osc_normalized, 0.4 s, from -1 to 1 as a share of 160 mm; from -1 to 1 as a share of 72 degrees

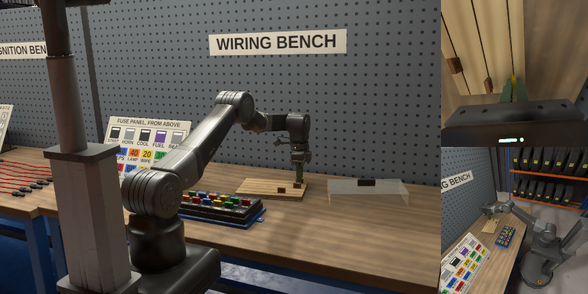R 805 -131 36, 0 0 -100, 98 18 0, 8. Base. Camera -799 -688 659, 84 47 -27, 47 -88 -6

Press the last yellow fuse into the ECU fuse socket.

[-0.012, 0.003, 0.248, 0.000, 0.000, 0.000, 1.00, 0.000, 0.000, 0.000]
